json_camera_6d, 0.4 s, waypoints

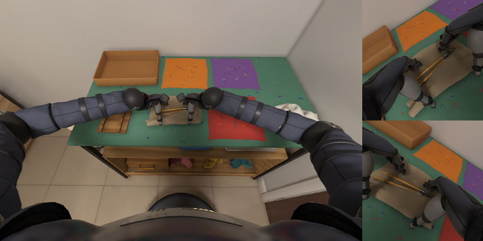R 29 -38 720, -24 61 76, -14 -79 59, 96, tips 15 -11 123, 21 104 125, 4 104 126, -13 105 121, -28 103 103. L -82 -34 718, 24 61 76, -14 79 -59, 96, tips 15 11 124, 21 -104 125, 4 -104 125, -13 -104 122, -28 -103 103. Base. Head 0 58. Camera 1404, 0 -53 -85
{"right": {"position": [0.029, -0.038, 0.720], "rotation": [-0.961, -0.038, -0.276, -0.139, -0.794, 0.592], "gripper": 0.096, "thumb": [0.015, -0.011, 0.123], "index": [0.021, 0.104, 0.125], "middle": [0.004, 0.104, 0.126], "ring": [-0.013, 0.105, 0.121], "little": [-0.028, 0.103, 0.103]}, "left": {"position": [-0.082, -0.034, 0.718], "rotation": [0.960, -0.043, -0.276, -0.136, 0.793, -0.595], "gripper": 0.096, "thumb": [0.015, 0.011, 0.124], "index": [0.021, -0.104, 0.125], "middle": [0.004, -0.104, 0.125], "ring": [-0.013, -0.104, 0.122], "little": [-0.028, -0.103, 0.103]}, "base": [0.000, 0.000, 0.000], "head": [0.002, 1.014]}

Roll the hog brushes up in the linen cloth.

{"right": {"position": [0.029, -0.035, 0.725], "rotation": [-0.961, -0.020, -0.277, -0.139, -0.829, 0.542], "gripper": 0.096, "thumb": [0.015, -0.012, 0.123], "index": [0.021, 0.104, 0.125], "middle": [0.004, 0.105, 0.126], "ring": [-0.013, 0.105, 0.121], "little": [-0.028, 0.103, 0.103]}, "left": {"position": [-0.082, -0.029, 0.721], "rotation": [0.960, -0.024, -0.279, -0.136, 0.831, -0.540], "gripper": 0.096, "thumb": [0.015, 0.011, 0.124], "index": [0.021, -0.105, 0.125], "middle": [0.004, -0.105, 0.125], "ring": [-0.013, -0.104, 0.122], "little": [-0.028, -0.103, 0.103]}, "base": [0.000, 0.000, 0.000], "head": [0.003, 1.013]}
